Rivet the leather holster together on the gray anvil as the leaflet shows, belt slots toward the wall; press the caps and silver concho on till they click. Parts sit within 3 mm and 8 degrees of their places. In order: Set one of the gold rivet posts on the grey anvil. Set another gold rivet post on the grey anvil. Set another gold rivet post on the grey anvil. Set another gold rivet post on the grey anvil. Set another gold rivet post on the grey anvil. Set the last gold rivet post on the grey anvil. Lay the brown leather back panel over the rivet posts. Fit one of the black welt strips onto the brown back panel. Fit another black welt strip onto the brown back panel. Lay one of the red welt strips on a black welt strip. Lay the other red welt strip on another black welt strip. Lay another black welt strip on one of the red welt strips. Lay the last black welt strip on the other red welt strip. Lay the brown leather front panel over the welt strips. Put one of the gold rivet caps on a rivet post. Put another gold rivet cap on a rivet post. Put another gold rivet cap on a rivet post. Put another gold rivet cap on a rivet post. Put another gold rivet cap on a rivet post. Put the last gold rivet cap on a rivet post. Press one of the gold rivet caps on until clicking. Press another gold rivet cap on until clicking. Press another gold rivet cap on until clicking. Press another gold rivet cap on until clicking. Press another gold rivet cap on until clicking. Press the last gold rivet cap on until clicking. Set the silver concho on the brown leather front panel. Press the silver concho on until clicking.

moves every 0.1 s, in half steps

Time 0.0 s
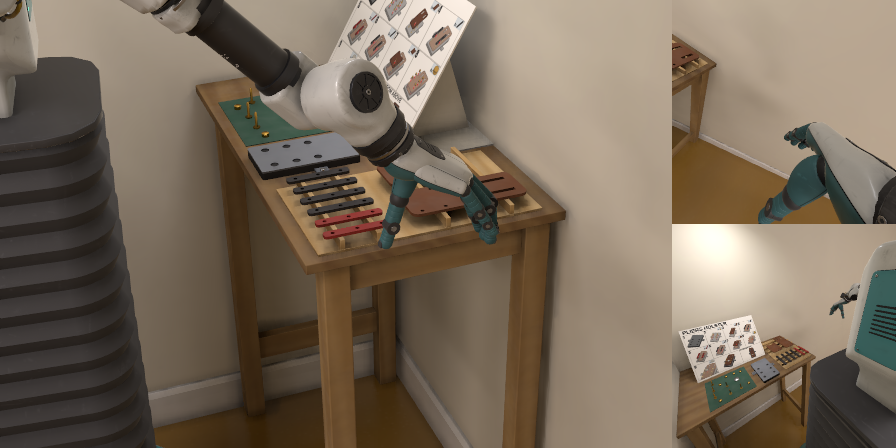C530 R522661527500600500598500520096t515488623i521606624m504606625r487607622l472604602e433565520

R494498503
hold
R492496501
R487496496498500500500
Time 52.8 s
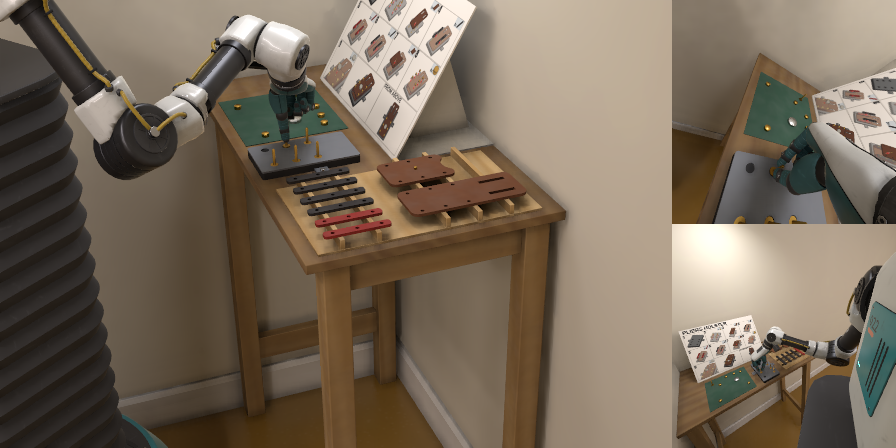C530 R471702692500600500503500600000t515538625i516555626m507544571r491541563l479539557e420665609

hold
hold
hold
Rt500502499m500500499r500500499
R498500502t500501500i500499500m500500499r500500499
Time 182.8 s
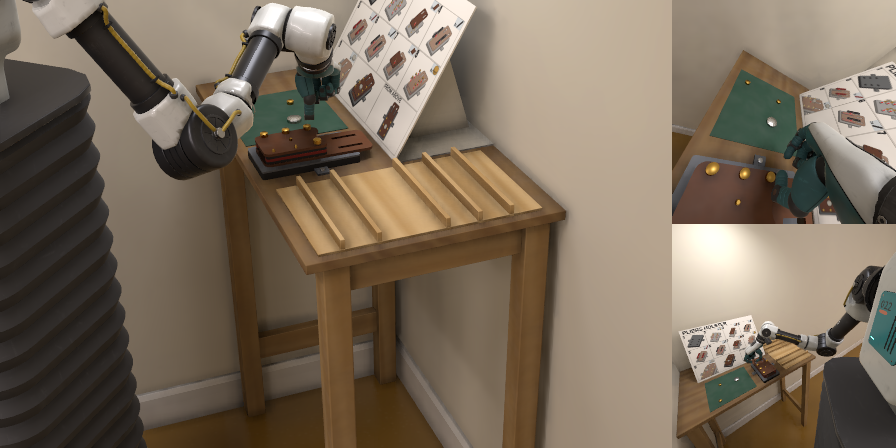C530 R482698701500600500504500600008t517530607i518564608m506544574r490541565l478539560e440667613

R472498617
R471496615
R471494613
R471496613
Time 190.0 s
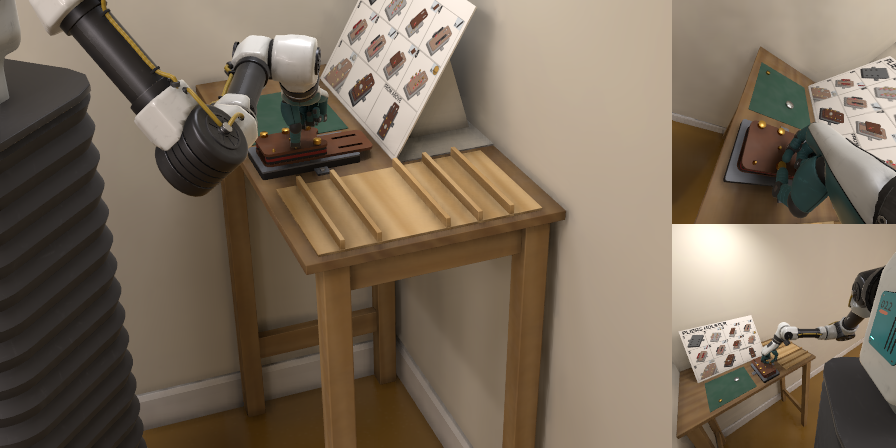C530 R477701676500600500504500600002t518534606i518558608m507544566r490541560l479540554e448655578

R498506502
R498502502
hold
hold
hold
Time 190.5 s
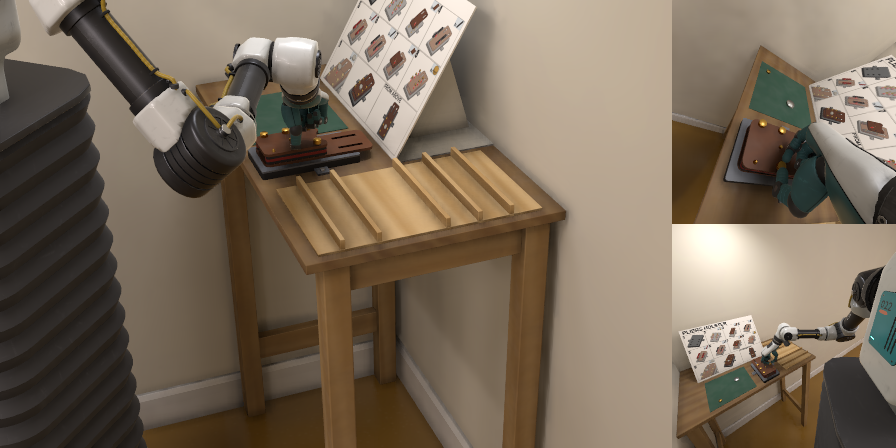C530 R477702677500600500504500600002t518534606i518558608m507544566r490541560l479540554e447655579

Rt499501499i500498499
R498500500t500499500i500499500
Rt500498500i500502500
Rt500495501i499505500
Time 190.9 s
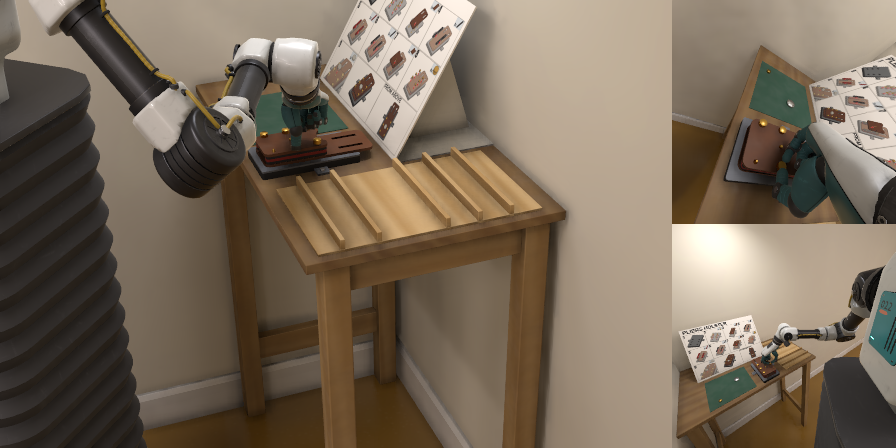C530 R477702677500600500504500600004t518532606i518559608m507544566r490541560l479540554e447656579

Rt500497500
R498496502t500499500i499504500m500500503r500500502l500500502
R497488505500498500500i500502500m500500505r500499504
R494478509m500500506r500499505
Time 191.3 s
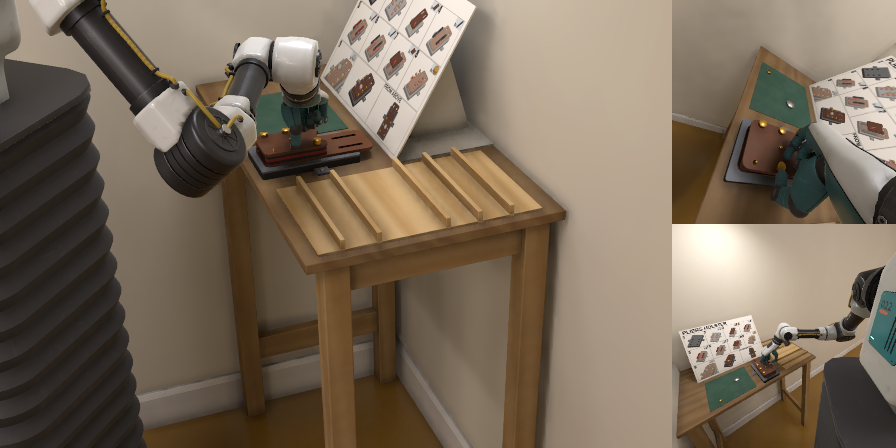C530 R477701677500600500503500600008t518530606i518564608m507543570r490540563l478540556e447655579

R486472527500494500500r500499503l500500502
R478474547500492500500m500500503r500500502
R466484573500490500500l500500502
R457494591500488500500
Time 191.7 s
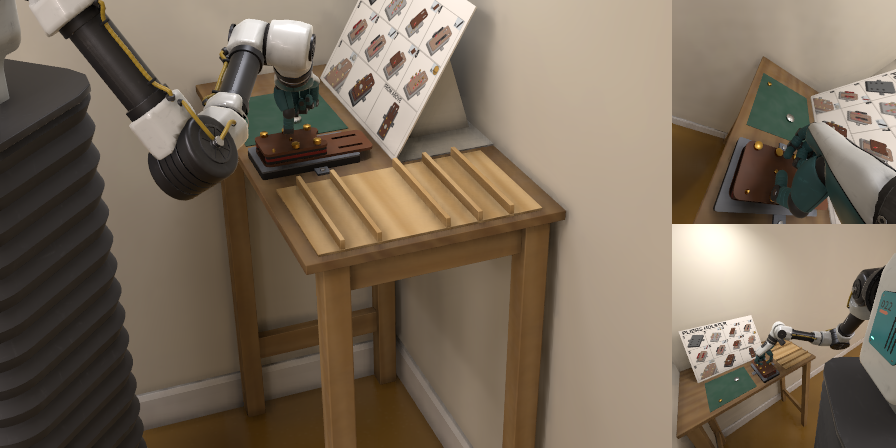C530 R472698687500600500498500600008t518530606i518564608m507543574r490540565l478540558e443662589

R451498602500486500500r500500501l501500501
R449496602500484498500l501500501
R451496602500486498500
R451496600500486500500
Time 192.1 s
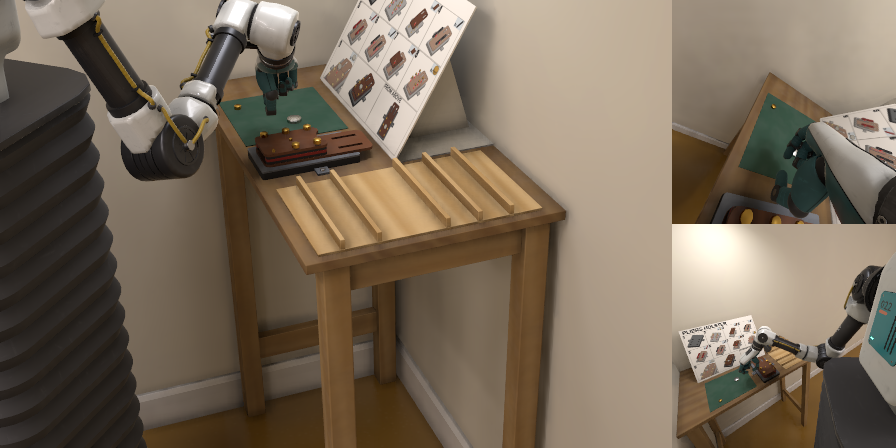C530 R463698708500600500488500599008t518530606i518564608m507543574r490540566l479540559e428672617

R452496598500486500500
R450496598500486500500
R451496600500486498500
R450496598500486498500
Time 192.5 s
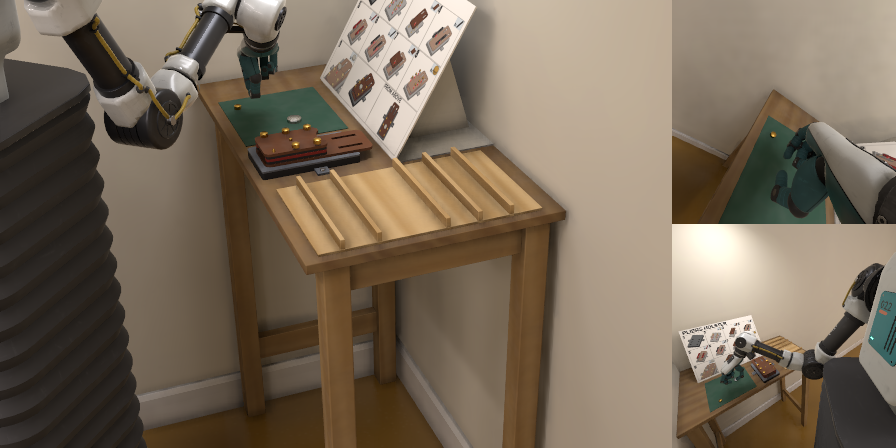C530 R454698728500600499478501598008t518530606i518564608m507543574r490540566l479540559e418669640

R452500596502486500500
R455508589502488500500
R467526565502490500500
R480542534502492498500
